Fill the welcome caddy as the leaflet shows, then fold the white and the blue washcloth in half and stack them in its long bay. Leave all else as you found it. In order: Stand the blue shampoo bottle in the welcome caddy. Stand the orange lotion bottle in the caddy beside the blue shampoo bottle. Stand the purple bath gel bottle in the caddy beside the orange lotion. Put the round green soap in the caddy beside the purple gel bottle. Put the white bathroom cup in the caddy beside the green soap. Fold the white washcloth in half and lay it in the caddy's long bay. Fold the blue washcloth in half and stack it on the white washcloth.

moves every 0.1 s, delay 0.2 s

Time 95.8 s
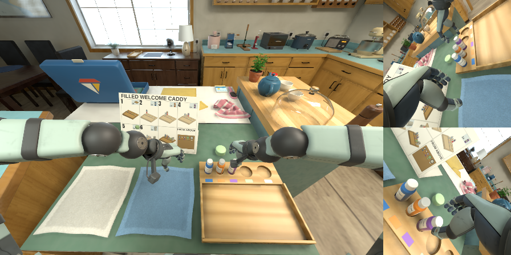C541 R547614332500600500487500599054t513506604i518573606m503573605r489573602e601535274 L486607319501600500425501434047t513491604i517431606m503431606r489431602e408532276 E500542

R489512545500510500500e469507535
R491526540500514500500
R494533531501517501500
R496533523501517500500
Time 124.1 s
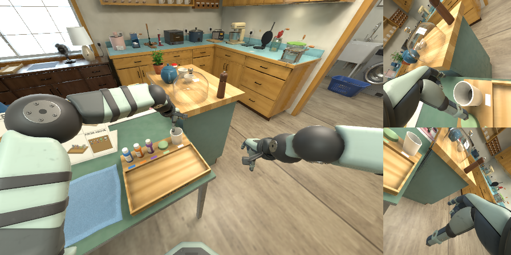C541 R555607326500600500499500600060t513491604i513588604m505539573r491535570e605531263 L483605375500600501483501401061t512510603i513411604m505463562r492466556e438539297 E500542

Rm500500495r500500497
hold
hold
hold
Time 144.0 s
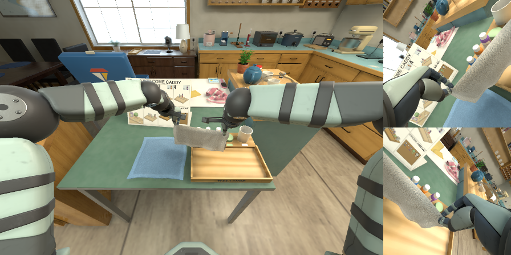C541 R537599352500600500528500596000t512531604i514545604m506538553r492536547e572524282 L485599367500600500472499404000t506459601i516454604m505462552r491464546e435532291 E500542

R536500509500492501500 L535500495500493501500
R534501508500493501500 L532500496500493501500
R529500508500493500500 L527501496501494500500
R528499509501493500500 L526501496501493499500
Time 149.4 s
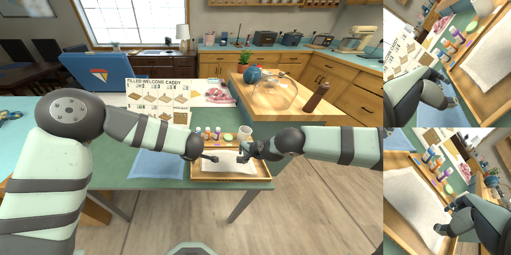C541 R555623338501600500500500600023t513515604i513563605m506537562r492533555e602536274 L502623338500600500500500400023t513485604i513437605m505463562r492466556e454535295 E500542

R449498512500501500500 L448497512
R448499513e450500525 L447499513e450508492
R448500513e452504522 L447500514e452512490
R448501513e452507519 L447501514
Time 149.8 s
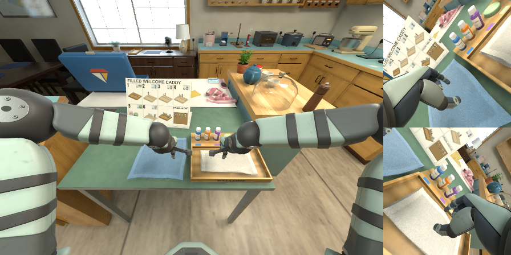C541 R534622343500600500501500600023t513515604i513563605m506537562r492533555e581531286 L480621344500600500500500400023t513485604i513437605m505463562r492466556e434534292 E500542

R449502513 L448501513
R450504513 L448502513500501500500
R450506513500501500500 L449505513
R451508513 L450508513
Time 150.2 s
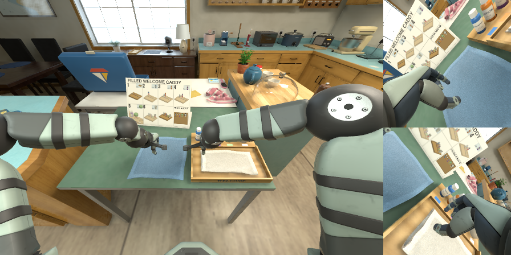C541 R512623349500600500501500600023t513515604i513563605m506537562r492533555e561533293 L458622350500600500500500400023t513485604i513437605m505463562r492466556e415539287 E500542

R458513511 L457512511
R468517508 L467516508
R483518504 L482518504
R495516501 L494516501
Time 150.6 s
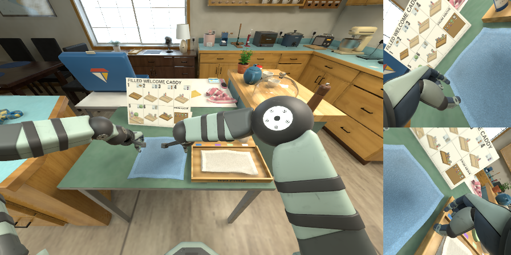C541 R493628354501600499502501600023t513515604i513563605m506537562r492533555e543539297 L439626355501600500499500400023t513485604i513437605m505463562r492466556e403545281 E500542

R501510500 L501509499
L502502499
hold
hold
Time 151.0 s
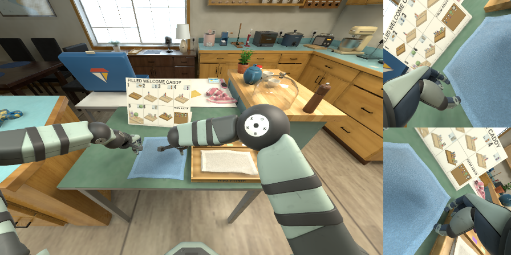C541 R490633355500600500501500600023t513515604i513563605m506537562r492533555e537545299 L436631356500600500499500400023t513485604i513437605m505463562r492466556e400549281 E500542

hold
hold
R503499499 L503499499
hold
hold
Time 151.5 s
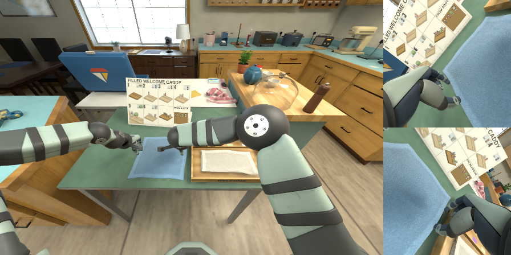C541 R490633355500600500501500600023t513515604i513563605m506537562r492533555e537545299 L436631356500600500499500400023t513485604i513437605m505463562r492466556e400549281 E500542

hold
R501501499 L501501499
R501511500 L500510500
R501521501 L500520501
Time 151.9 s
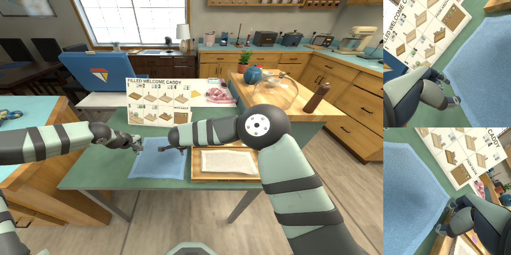C541 R490633355500600500501500600023t513515604i513563605m506537562r492533555e537544299 L436631356500600500499500400023t513485604i513437605m505463562r492466556e400549282 E500542

R500524501 L500523502
R500520501 L500520502
R501512500 L500512500500501500500
R502505499 L500505499
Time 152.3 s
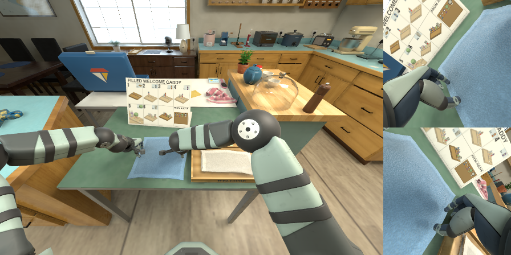C541 R490641355500600500501500600023t513515604i513563605m506537562r492533555e535549300 L436639357500600500499500400023t513485604i513437605m505463562r492466556e401552284 E500542

R501501499
hold
Lt499500501
Li500499501
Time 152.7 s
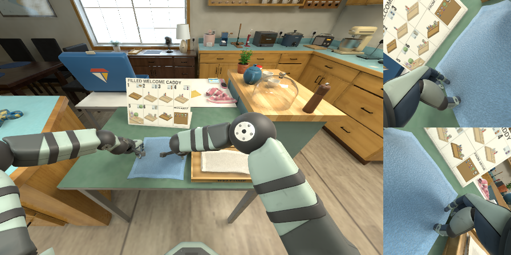C541 R490644356500600500501500600023t513515604i513564605m506537562r492533555e535551302 L436642357500600500498500400023t513485604i513437605m505463562r492466556e401554285 E500542

hold
R501500499 L501501498
R501502499 Lt499500500
R501503499 Li500499500
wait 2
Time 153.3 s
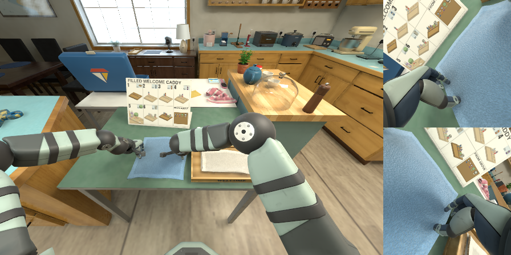C541 R490644356500600500501500600023t513515604i513563605m506537562r492533555e535552302 L436641357500600500498500400022t513484605i513437606m505463562r492466556e401554285 E500542

Lt499501499
R501503499
Rt500502500i500499500 L500502499t499498500i500503500
R501502498t500505500i500496500 Lt500496500i500506499
hold
Lt500495500i500506500
Rt500505500i500495500 Li500501500
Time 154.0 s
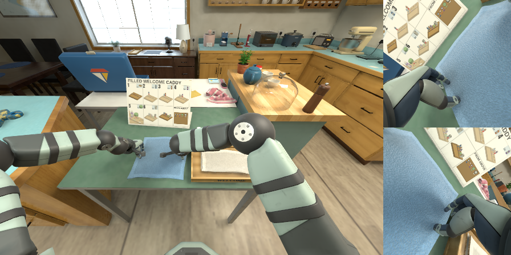C541 R490644356500600500501500600022t513515604i513563605m506537562r492533555e534552302 L436642357500600501498501400021t513484605i512437605m505463562r492466556e401554286 E500542

Ri500495500 Lt500495500
Rt500505500i500494500 Lt500495500
Rt500506500i501493500 Lt500494500
Ri501495500 Lt500494500i500501500
R501503499t500506499i501497499 Lt500493499
Rt500507499 Lt500492498i501506499
Lt501487497i502512498m500500498r500500498
Ri501492499 Lt501484495i502517496m500500497
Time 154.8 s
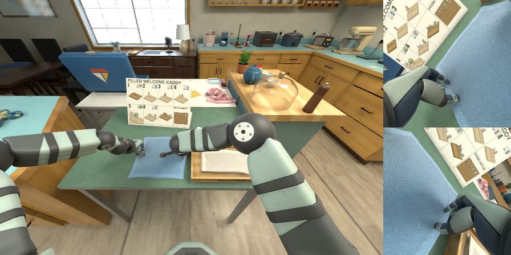C541 R490644356500600501502499600019t513518605i512561606m506537562r492533555e534552302 L436642357500600500498500400018t513481605i512436606m505463562r492466556e401554286 E500542

R501502499t501512497i502486497m500500498r500500498 L501502499r500500497
Rt501517496i502482496m500500497 Lt501491497m500500497
Rr500500497 Li500506499m500500497r500500498
R501501499m500500497 Lt500495499r500500498
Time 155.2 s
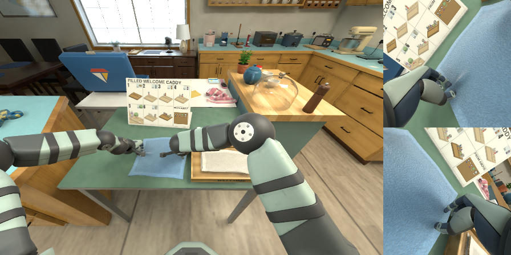C541 R490644356500600500502500600015t513520605i513558605m506537562r492533555e535552302 L435642357500600500498500400000t513467602i514448603m505463560r492466553e401554286 E500542

Rt501510497i501493498r500500498 Lt501494499i501506499m500500497r500500498
Rm500500497r500500498 Lt500493498i501507498r500500498
Rt501508498r500500498 Lt500492498i501508498m500500498r500500498
Rt502511497i501492497m500500497r500500498 Lt501489496i502510497m500500498r500500498
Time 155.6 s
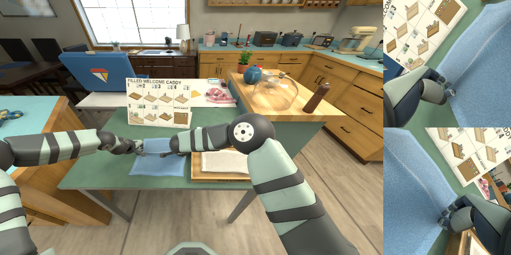C541 R490645356500600500501500600000t513530603i514547603m506537558r492533552e535552302 L436642357500600500498500400000t513467602i513450603m505463556r492466551e401554286 E500542

R501501499t502515495i502487495r500500498 Lt502485494i503515495m500499498r500499498
Rt502516494i502486494m500500498r500501498 Lt502484493i503516494
R501502499t502517494i502485494m500500498r500501498 L501502499t501483493i502516493
Rt503517493m500501498 Li501516493r500499499
Ri503484493r500501499
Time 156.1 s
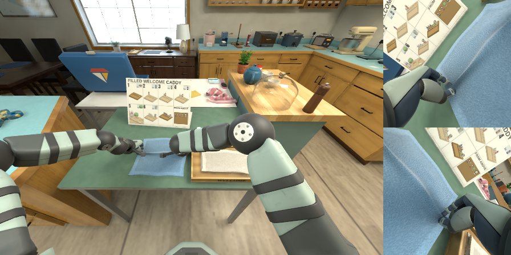C541 R490645356500600500501500600000t512531603i514546603m506537555r492534549e535552302 L435642357500600500498500400000t514466603i515451604m505463553r492465548e401554286 E500542

Rt503518493i503483493 Lt502482492i503517493
Rr500501499
Rr500501499
R502501499t503520492i504483492 L500500499
R502490499 L500490499
R501476499 L501477500
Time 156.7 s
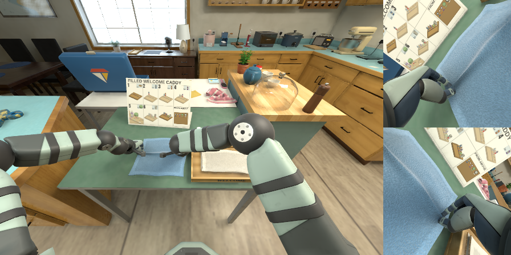C541 R490645356500600500501500600000t512531603i514545604m506538553r492536547e534552302 L436642357500600500498500400000t513466603i514451604m506462553r492464547e401554286 E500542

R501461499i504482492 L502462500
R502452498 L502453499t502481492
R501449498 L502450500
R501449499500501500500t503521491i504482491 L501451501i503518492
